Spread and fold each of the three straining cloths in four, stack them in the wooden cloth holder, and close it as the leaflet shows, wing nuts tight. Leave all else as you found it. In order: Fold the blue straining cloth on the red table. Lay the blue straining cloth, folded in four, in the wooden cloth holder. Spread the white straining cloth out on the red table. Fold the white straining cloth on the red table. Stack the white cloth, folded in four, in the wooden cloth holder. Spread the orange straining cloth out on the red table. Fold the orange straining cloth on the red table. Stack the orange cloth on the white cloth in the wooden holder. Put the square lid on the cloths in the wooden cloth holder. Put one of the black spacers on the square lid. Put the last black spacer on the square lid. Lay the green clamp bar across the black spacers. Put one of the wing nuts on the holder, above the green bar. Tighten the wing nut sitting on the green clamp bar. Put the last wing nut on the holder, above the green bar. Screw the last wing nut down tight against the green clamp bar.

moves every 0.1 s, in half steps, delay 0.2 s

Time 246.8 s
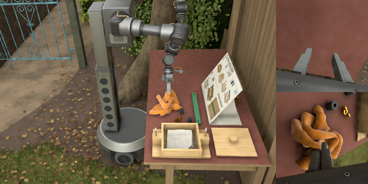C536 R536767612497586449506449414002e551664611 L570750748499600500400499507045e565652801

R503456544516480510500 L500500497499500499500
R504454545517478511500 L500500497496500499500
R504454545517474511500 L500500494494500500500
R504452548517470511500 L500500492493500502500
R505452549516468512500 L500500489492500500500
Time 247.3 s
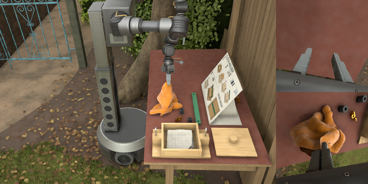C536 R537756623498592461525462411002e549652609 L570750747500600498400500507045e565652802

R507452551516466512500 L501500490492500500500
R505450549516466510500e487450499 L501498490492500500500
R505450549516466510500e487450502 L500498489489500500500
R507452548514466508500e487454502 L500500486489500500500
R508452546513468507500e487458505 L500500486489500500500
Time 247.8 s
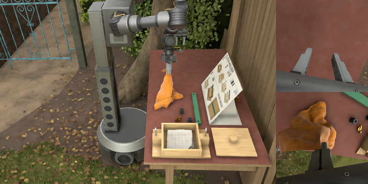C536 R538743636499596474553478418002e547640608 L571750745499600491400500507045e564654805

R510452545513468507500 L500500486489500500500
R514450546511466505500 L500500483487500502500
R517450546511466505500 L498502479487500502500
R520448546511466505500 L499500477484500502497
R524450545510466504500 L499500475483500500500
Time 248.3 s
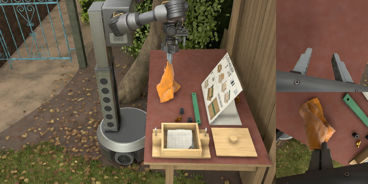C536 R541731648499599484577490436002e543628609 L571750740498598481400500507045e563656809

R527450545509468503500 L501500473480500501500
R528450543509468503500 L499502472480500501500
R528452540509470503500 L501502473480500501500
R531456537507472501500e489470514 L501502470480500501500
R531460535507476501500 L499500469480500501500
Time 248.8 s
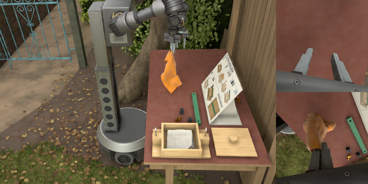C536 R548717660500600492592497461002e540620611 L570750734498594465400500507042e561661814

R531462532506480500500 L501500467479500502500
R528466529506482500500 L501500467479500502500
R530468526503484500500 L499502466479500502500
R532470525503484500500 L499502466477500501500
R533472523503486500500 L501502465477498501500
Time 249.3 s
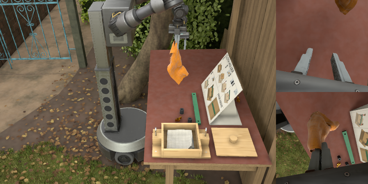C536 R555707668500600498598500480002e538614615 L571750725496586449400500507042e559668817

R533474520503488500500 L499500463476498502497e492530509
R534476519503490500500 L498500459476500502500
R534478516501490499500 L499502460476500502500
R527484512 L501502467480500501497
R520488508500496500500 L499502477484500499500
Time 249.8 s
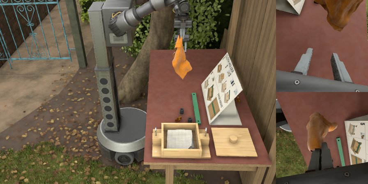C536 R564700674500600500600500491002e538611620 L570751716495574433400500507039e558676819

R510494504 L498500487492500500500
hold
hold
hold
hold
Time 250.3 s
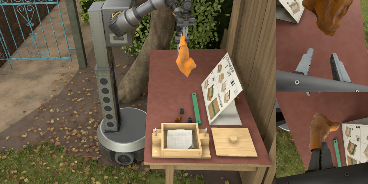C536 R568698675500600500600500493002e538610623 L570751712495567426400500507039e556682819

hold
hold
hold
hold
hold
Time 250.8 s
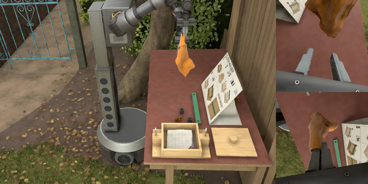C536 R568698675500600500600500493002e538610623 L570751712495567426400500506039e556682819

hold
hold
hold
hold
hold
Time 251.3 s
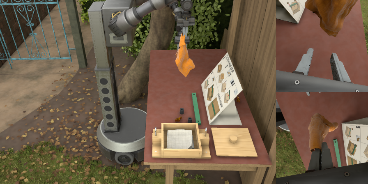C536 R568698675500600500600500493002e538610623 L570751712495567426400500506039e556682819

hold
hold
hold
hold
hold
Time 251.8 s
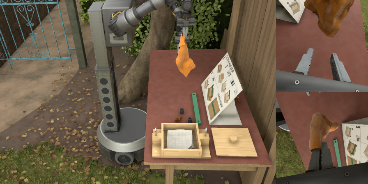C536 R568698675500600500600500493002e538610623 L570751712495567426400500506039e556682819

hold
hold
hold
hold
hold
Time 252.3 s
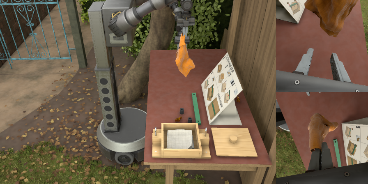C536 R568698675500600500600500493002e538610623 L570751712495567426400500506039e556682819

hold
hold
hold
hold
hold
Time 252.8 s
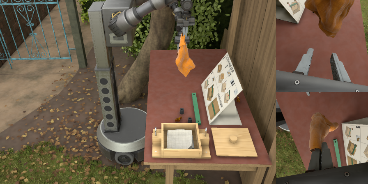C536 R568698675500600500600500493002e538610623 L570751712495567426400500506039e556682819

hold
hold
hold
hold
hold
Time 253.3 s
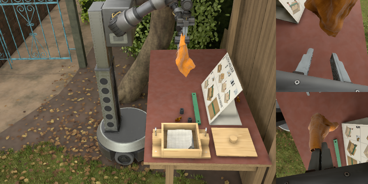C536 R568698675500600500600500493002e538610623 L570751712495567426400500506039e556682819

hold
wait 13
L496500499499494499500
L490500496499486499500
L483500495499480499500
L480500495499474499500
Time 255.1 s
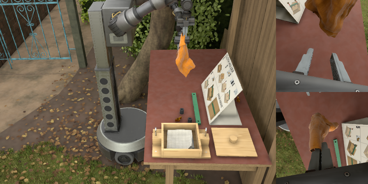C536 R568698675500600500600500493002e538610623 L570751711496567426400500505039e556683820

L479500493497472497500
L479500491497472497500
L480498489496472499500
L481500488494472500503
L484500488493472499500e491530495
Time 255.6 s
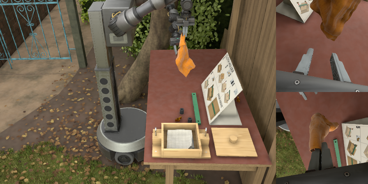C536 R568698675500600500600500493002e538610623 L565751710514566426402502483039e553688822

L483500486493474499500e491534492
L484500485493474499500
L485500483493474499500
L488500483493474499500
L487502482493474499500
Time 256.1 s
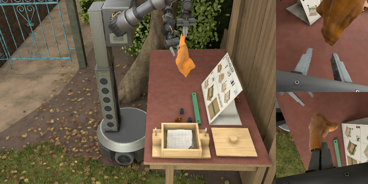C536 R568698675500600500600500493002e538610623 L561751706532561428409500459042e550697820

L487504479496474499500
L487504479496474499500
L489504476497474497500
L491506475498474496500e428614445
L492502473498478496500e408624426
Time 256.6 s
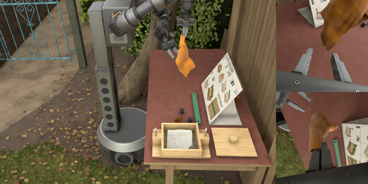C536 R568698675500600500600500493002e538610623 L558752702549558435421498439042e545713814

L494504480500480497500e390624412
L498506487500482497500e386608397
L500510489500482497503e398586392
L501510490501484496500e413560400
L501508493503486497500e437536427
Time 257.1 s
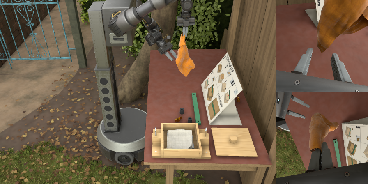C536 R568698675500600500600500493002e538610623 L555753696561557444433499426042e522742795

Le468516461
hold
hold
hold
hold
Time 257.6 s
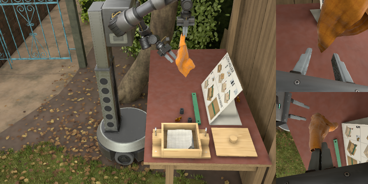C536 R568698675500600500600500493002e538610623 L555754694566557450440500420045e509750780

hold
hold
hold
L501498501
hold
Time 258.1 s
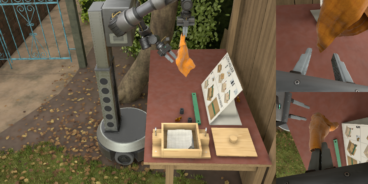C536 R568698675500600500600500493002e538610623 L555754694566556451440500420045e509750780

hold
hold
hold
L500500500
L503502497
L507506496e503498511
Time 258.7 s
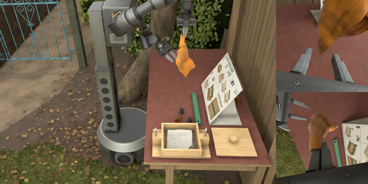C536 R568698675500600500600500493002e538610623 L555754694566556451440500420045e509750780

L511510491500500500497e509496520
L517516488e519492524
L519518485
L518520487
L518518487
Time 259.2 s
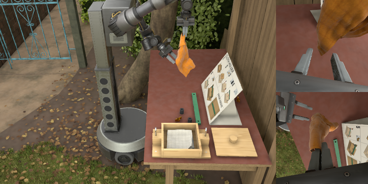C536 R568698675500600500600500493002e538610623 L558757692567556451441500420042e511749782

L518518487
L515516487
L512512490
L507506493
L503502497
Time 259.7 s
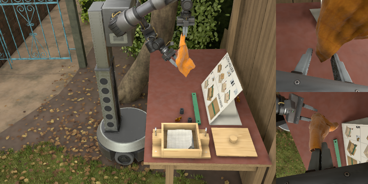C536 R568698675500600500600500493002e538610623 L563761689566556451440500420042e515747786

hold
hold
L500500500500500500483
hold
hold
hold
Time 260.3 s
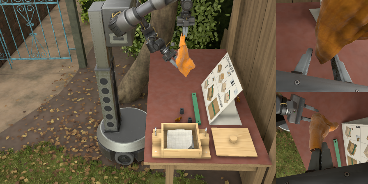C536 R568698675500600500600500493002e538610623 L564762688566556451440500420037e515747786

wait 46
L500500500500500500490
L500500500500500500490
L500500500500500500490
L499498501500500500492
L499498501500500500492
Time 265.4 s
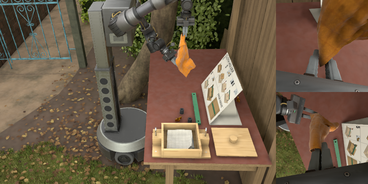C536 R568698675500600500600500493002e538610623 L564762688566556451440500420015e515747786

L500500500500500500492
L500500500500500500494
L500500500500500500495
hold
hold
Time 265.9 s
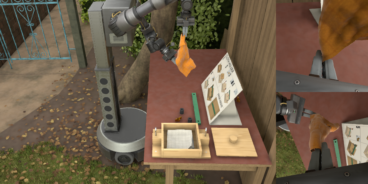C536 R568698675500600500600500493002e538610623 L564762688566556451440500420002e515747786

hold
hold
hold
hold
hold
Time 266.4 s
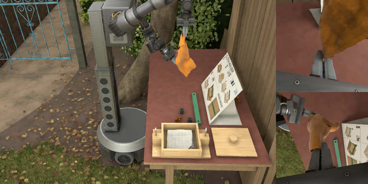C536 R568698675500600500600500493002e538610623 L564762688566556451440500420002e515747786

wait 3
L502498504499506501500
R499502499 L502496510500514503500e515484551
R499502499 L502492518500520503500e529472571
R499502499 L502490521502524504500e540462574
R498504496 L501490525503526506500e541458564
R498504493 L499488527504528507500
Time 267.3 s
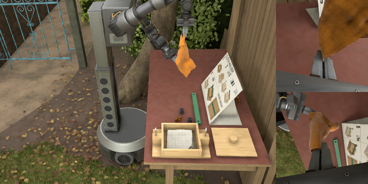C536 R568699675500600500600500493002e538610623 L564761691561557445433500426002e518745794

R497504492 L499486527506528508500
R496504490 L499484527507526507500
R496506490 L501482528509526505500
R497506492 L502480527510526504500
R496506493 L504478528510526504500
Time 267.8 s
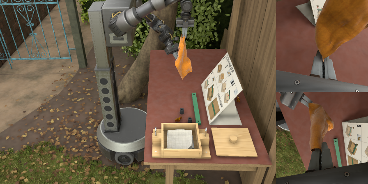C536 R567700673500600500600500493002e538611622 L564757697544562435418499443002e530733806

R496506490 L501476528511526505500
R493506487 L501472528514526505500
R493508485 L499468530517528505500
R491508483 L501464531518528504500
R490510482 L501460534520528505500
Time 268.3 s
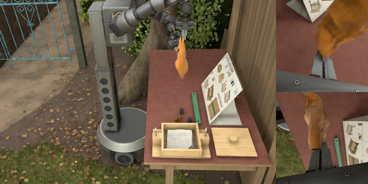C536 R566702671500600500600500493002e538612619 L565751705527570434407501463002e543718811

R490510482 L499456533521530507500e552408494
R490510482 L499454530521528507500e551400490
R490510482 L498452526523526505500e548394487
R490510482 L498452520521522504500e541396483
R491510483 L498450514521518504500e536396476
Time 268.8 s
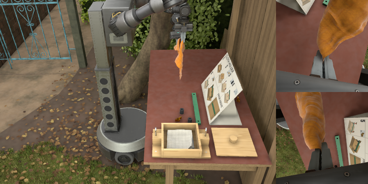C536 R563704666500600500600500493002e537613614 L565740713508582444401501487002e555696812

R493510485 L496450510520514502500e530400468
R491510486 L496450507521512501500e525404465
R491508486e498502493 L496448504520510499500e520400461
R493508487e494500489 L497448503523508499500e514396456
R493508487 L497446503524506501500e509394450
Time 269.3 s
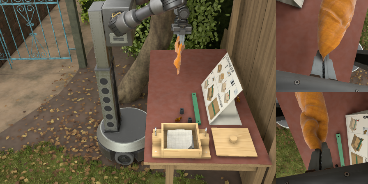C536 R561707662500600500600500493002e536615610 L564727716500591460400500501002e564670805

R493508487 L496444502525506499500e501392443
R494508489 L497442500525506499500e494394439
R494506492 L497452500523504499500e490412446
R496504496 L499464501517502500500e489436459
R499502499 L499480501510500498500e492462476
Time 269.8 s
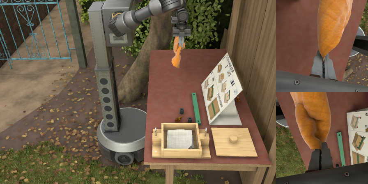C536 R560709659500600500600500493002e535615608 L564713717499598480400500506002e566643792

Le497486489
hold
hold
hold
hold
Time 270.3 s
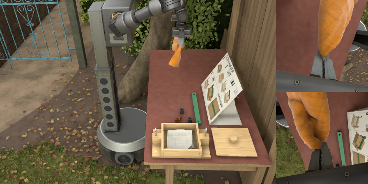C536 R559710659500600500600500493002e535616607 L563709717500599486400500506002e564634787

hold
hold
hold
hold
hold
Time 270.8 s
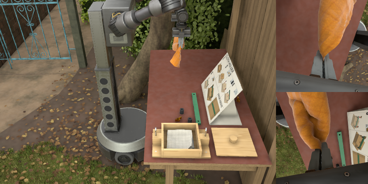C536 R559710659500600500600500493002e535616607 L563709717500599486400500506002e564634787

hold
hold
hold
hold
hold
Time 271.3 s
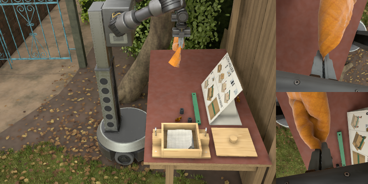C536 R559710659500600500600500493002e535616607 L563710717500599486400500506002e564634787

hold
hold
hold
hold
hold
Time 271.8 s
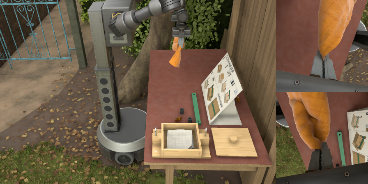C536 R559710659500600500600500493002e535616607 L563710717500599486400500506002e564634787

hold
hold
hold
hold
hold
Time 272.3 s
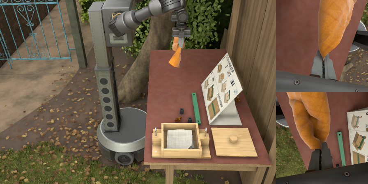C536 R559710659500600500600500493002e535616607 L563710717500599486400500506002e564634787

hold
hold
R499480501 L499480507e492478509
R499460504 L500460514e479448516
R497440506 L501440520500502500500e467424521
R497434506 L499432521e458416521
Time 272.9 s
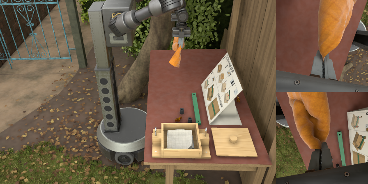C536 R559709659500600500600500493002e535615607 L563708717499599486400500506002e563632787

R499438501 L499436518e459426519
R500450500 L500450514e469450515
R500470500 L502472507
R503508500 L503508503
R504616498 L503616500
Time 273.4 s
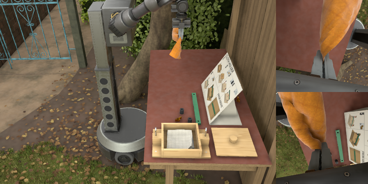C536 R559693660500600500600500493002e529606607 L563693722500599486400501507002e554615792

R503688500e579612501 L503686500e560618483
R506556500e520528499 L504554498e515530495
R506384500e448426497 L506384500e461422512
R487452502e483474498 L490454502e487472505
R472608504e548572504 L472608504e536576488
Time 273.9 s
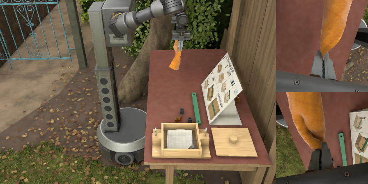C536 R561713659499600500600501493002e537618608 L565713722498599487400499507002e560626791

R489540500e518526501 L487540502e515530495
R516370498e442420497 L514370497e456414511
R508346500e432406499 L510346498
R484432502 L484430502
R484522502 L486522503500500500500
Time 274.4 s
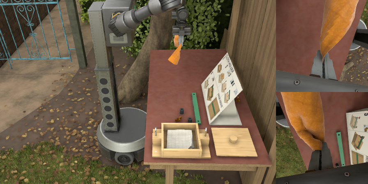C536 R561702659500600500600500493002e532610607 L565701722499599486400500507002e557619792

R503568500 L503568500
R516560498 L514562500
R511526500 L510526498
R497500500 L497500500
hold
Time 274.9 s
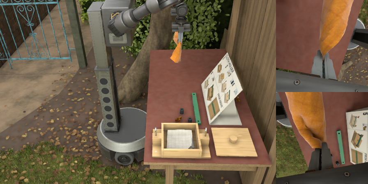C536 R560702660500600500600500493002e532611608 L564702722499599486400500507002e557620792

hold
hold
hold
R508504500 L508504500
R506502500 L506502500
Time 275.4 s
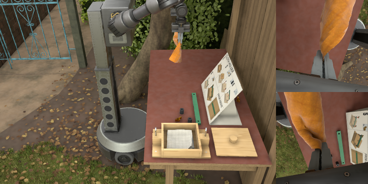C536 R558702660500600500600500493002e533611607 L563702722499599486400500507002e557620792

hold
hold
hold
hold
hold
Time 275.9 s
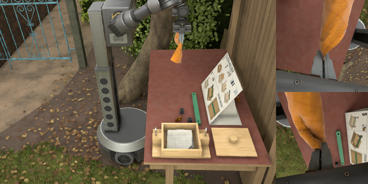C536 R560702660500600500600500493002e533612608 L564702722499599486400500507002e558620792

hold
L497500500
hold
hold
hold
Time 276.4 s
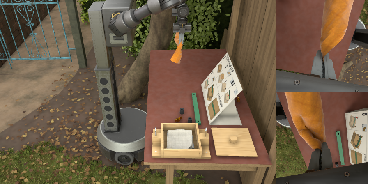C536 R560703660500600500600500493002e533612608 L564702722499599486400500507002e558620792

hold
hold
hold
hold
hold
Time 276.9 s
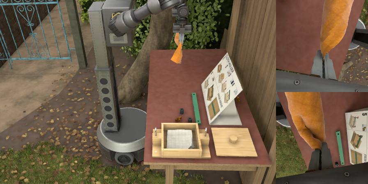C536 R560703660500600500600500493002e533612608 L564702722499599486400500507002e558620792

hold
hold
hold
hold
hold
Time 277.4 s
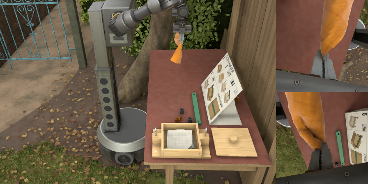C536 R560703660500600500600500493002e533612608 L564702722499599486400500507002e558620792

hold
R500514500506500500500 L500496497
R499530501513500498500 L500494494
R499546504521500498500 L498492490503500500500
R502554507527500498500 L498490487
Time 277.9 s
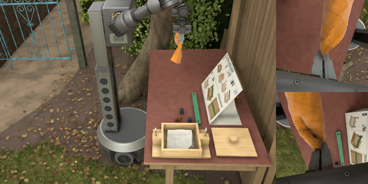C536 R560703660500600501600500493002e533613607 L564702722499599486400500507002e558620792

R502560510527500498500 L500488486503500500500
R500558514527500498500e499562452 L501488487503500500500
R500556517527500498500 L498488490504500498500
R501554520527500498500 L497490492504500498500
R501554523527500498500 L498488490503500500500
